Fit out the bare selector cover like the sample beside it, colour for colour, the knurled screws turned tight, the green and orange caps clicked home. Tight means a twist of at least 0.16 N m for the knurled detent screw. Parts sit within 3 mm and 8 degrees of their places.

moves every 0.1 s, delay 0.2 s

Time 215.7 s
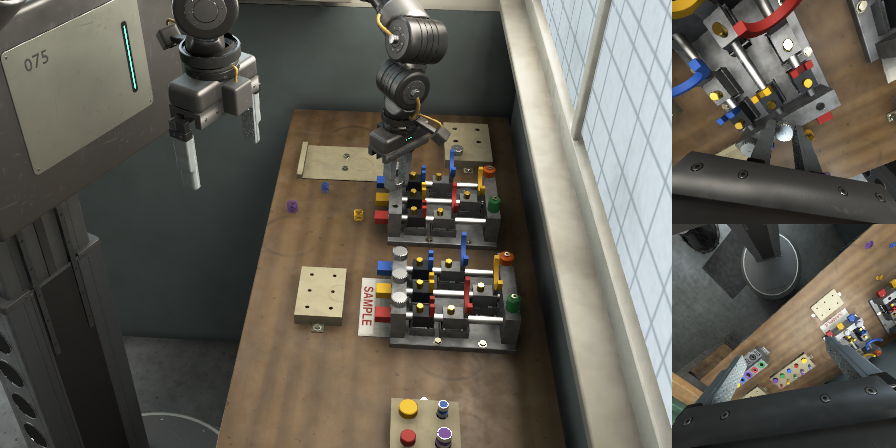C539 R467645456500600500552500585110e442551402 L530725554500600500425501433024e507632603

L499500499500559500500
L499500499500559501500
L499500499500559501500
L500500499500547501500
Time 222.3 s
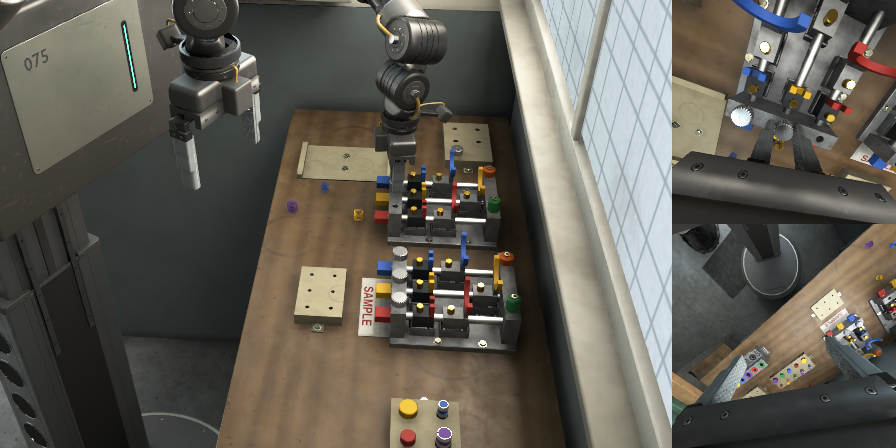C539 R467645456500600500552500585110e442551402 L530725554501600500508500400025e506633604

L499500499500559500500
L499500499499559500500
L499500499500559501500
L499500499500559500500
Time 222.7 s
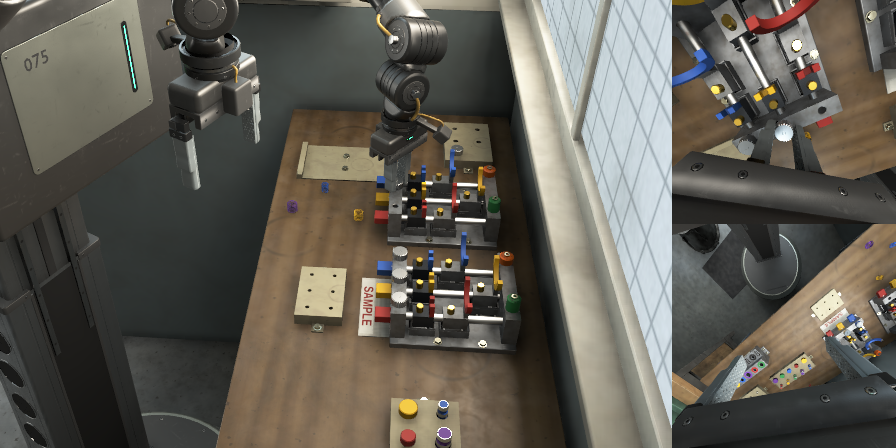C539 R467645456500600500552500585110e442551402 L530725554501600500425501434025e507632603

L499500499499559500500
L499500499499559501500
L499500499500560501500
L499500499500560500500
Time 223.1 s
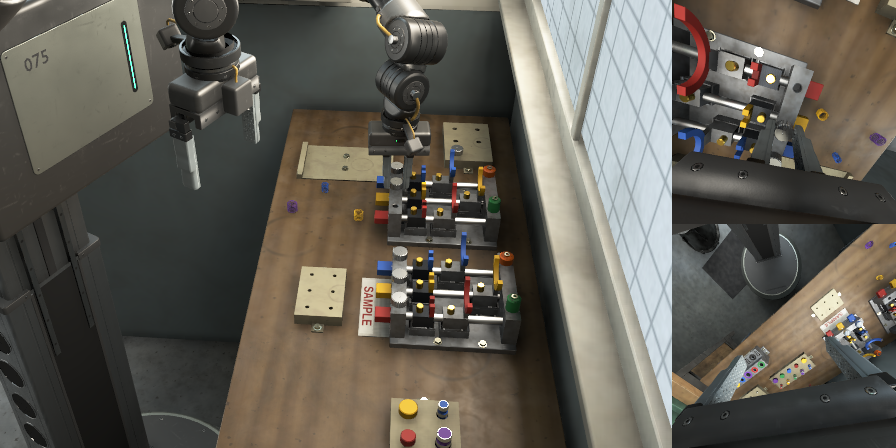C539 R467645456500600500552500585110e442551402 L530725554501600500400501510025e507632603

L499500499500548500500
L499500499500525501500
hold
hold
